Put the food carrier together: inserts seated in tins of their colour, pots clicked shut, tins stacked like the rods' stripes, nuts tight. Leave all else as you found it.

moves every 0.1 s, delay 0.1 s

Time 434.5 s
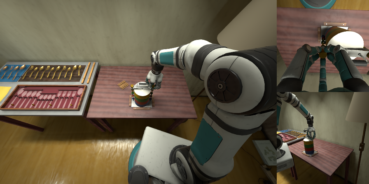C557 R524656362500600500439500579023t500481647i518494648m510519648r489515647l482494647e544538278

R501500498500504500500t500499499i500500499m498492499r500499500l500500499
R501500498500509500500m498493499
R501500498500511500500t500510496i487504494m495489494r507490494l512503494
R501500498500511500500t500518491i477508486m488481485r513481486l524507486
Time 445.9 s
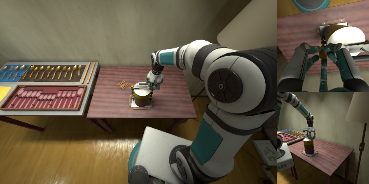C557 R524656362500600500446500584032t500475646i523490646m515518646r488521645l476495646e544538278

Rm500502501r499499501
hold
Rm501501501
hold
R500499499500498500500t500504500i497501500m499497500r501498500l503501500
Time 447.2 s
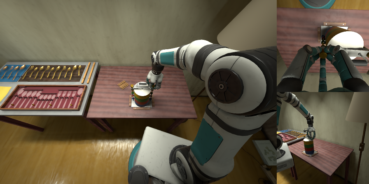C557 R524656362500600500441499581021t500481647i518494648m509516648r489515647l483495648e544538278

R501500498500511500500t500521488i474509482m485477481r515479482l525508481
R501499498500511500500l525506483
R501499498500511499500t500520488i474510482m483477481r515477482l526506482
R501498498500511499500t500521487i474511481m482477481r515477482l528505481
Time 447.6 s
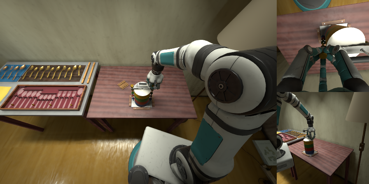C557 R524657361500600500455500589017t500484646i515493646m510514646r491514646l484496646e544538278

R501498498500512500500i474512481l527504481
R501498499500512500500i474513481m480478481
R500498499500511500500
R500498498500511500500i475515481m479480480r513476482l528502481
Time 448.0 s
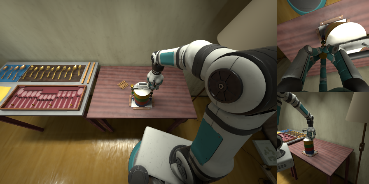C557 R524657361500600500471500596017t500484646i515492646m511513646r492514645l484497646e544538278

R500498498500512500500
R500498499500512499500i476517481m477481480r511475482l528499481
R500498499500512499500
R500498498500513500500i476520480m475482480r509474482l528496481
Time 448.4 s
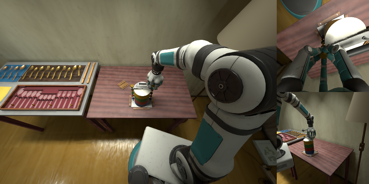C557 R524657361500600500487500599017t500484646i514490646m512512646r494515645l485498645e544538278

R500498498500513500500
R500498499500510500500i477522481m473484480r507473482l529493481
Rt501521487i478523481m472484480r506472482l530491481
hold
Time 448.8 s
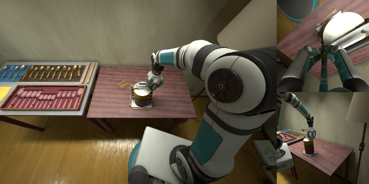C557 R524657361499600500500500600017t500484646i514490646m513511646r495516645l484499645e544538278

Rt501521487i478525481m471486480r505471482l530489481
Rt501521487i479525480m470486480r505471481l531488480
Rt500511494i486510491m484492491r505485491l517495491
R500497499t500499500i499499500m500499500r501500500l500501500
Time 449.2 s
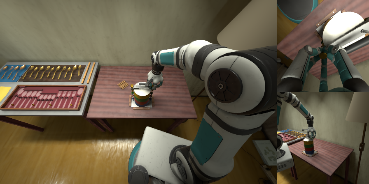C557 R524657361499600500500500600017t500484646i515491646m513511646r494515645l484499645e544538278

Ri500499500m501500500r500501500
R500498498500499499500l500499500
R501499498500489499500t500500499i501501499m500501499r499500499l500498499
R501499499500475500500i501501499l500498499
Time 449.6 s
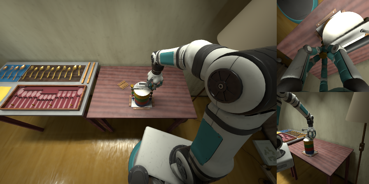C557 R524656361500600500497500600022t500482647i515489646m514512647r494518646l482500646e544538278

R501499499500466500500t500495499i505500499m502504499r497503499l497497499
R500499499500463500500t500492500i509501500m503507500r493504500l494495500
R500499498500472500500t500493500i508502501m502508500r492504501l494495501
R501499499500487500500t500497500i504502501m500505501r495501501l496496501
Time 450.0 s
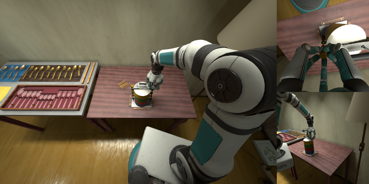C557 R524657362500600500450500586031t500476646i521490645m516517646r489520645l478496645e544538278

Rm500502501l499498501
Rt500501500
R500499498m500500501
Ri500501500l500499500
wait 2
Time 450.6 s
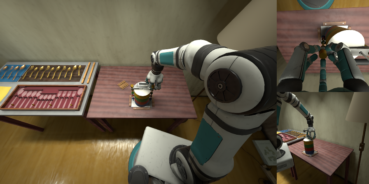C557 R524656361500600500444500583034t500475646i524492646m514521647r486521646l476492647e544538278

hold
R500499498500496500500t500503500i498501500m499497500r501498500l503501500
R501499498501493500500t500504501i496501501m498495500r502497501l505502500
R501500498501495500500t500504501m498495500r502497501
R501500497500498500500t500505500i495502500m498494499r502496500l505502500
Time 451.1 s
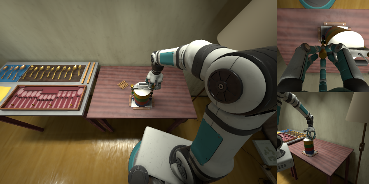C557 R524656362500600501439500580029t500478647i521493647m512520647r487519647l480493647e544538278

R501500497t500506500i494502500m498493500r503495500l505502500
R501500497500500500500t500504500i494502500r503495500l505501500
R501500498500504500500t500500499i494502500m499493500r503496500l501500500
R501500498500508500500i499500499m498492499r500499499
